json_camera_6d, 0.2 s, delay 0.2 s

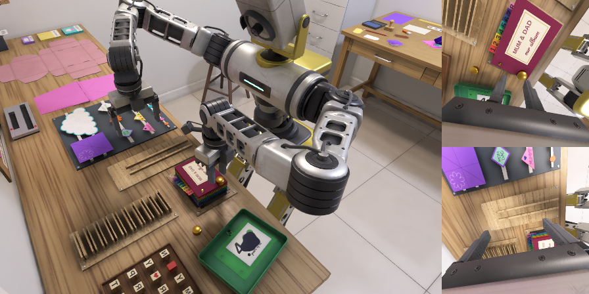R -244 -67 868, 0 73 68, 81 -40 43, 110. L -10 75 803, 0 73 68, 65 -52 55, 35. Base. Camera 697, 0 -73 -68
{"right": {"position": [-0.244, -0.067, 0.868], "rotation": [-0.589, -0.550, 0.592, 0.808, -0.404, 0.428], "gripper": 0.110}, "left": {"position": [-0.010, 0.075, 0.803], "rotation": [-0.756, -0.442, 0.483, 0.655, -0.516, 0.553], "gripper": 0.035}, "base": [0.000, 0.000, 0.000]}

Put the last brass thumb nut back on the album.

{"right": {"position": [-0.244, -0.067, 0.868], "rotation": [-0.589, -0.552, 0.590, 0.808, -0.404, 0.428], "gripper": 0.110}, "left": {"position": [-0.029, 0.102, 0.774], "rotation": [-0.986, 0.117, -0.119, -0.167, -0.671, 0.723], "gripper": 0.048}, "base": [0.000, 0.000, 0.000]}
